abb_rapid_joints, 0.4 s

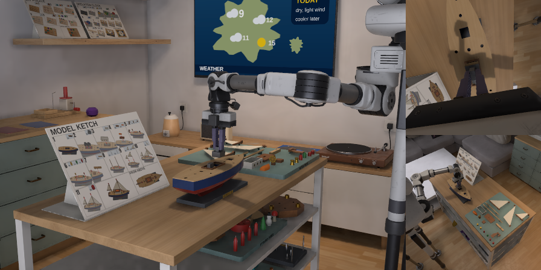R joints -80 100 90 99 80 87 70, 691 259 166, 1 0 -100, -100 -2 -1, 12. Torso joints 632. Base. Camera -153 1639 521, 54 -82 -19, -84 -55 0
MoveAbsJ [-80.1,100.0,90.3,99.0,80.1,87.5,69.8], vmax, fine, tool0;
g_MoveTo 11.5;
Set_torso [632.1];
Set_base [0.0,0.0,0.0];

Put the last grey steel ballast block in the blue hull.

MoveAbsJ [-80.0,99.0,91.5,98.1,81.5,86.5,70.9], vmax, fine, tool0;
g_MoveTo 0.0;
Set_base [0.2,-0.2,0.0];
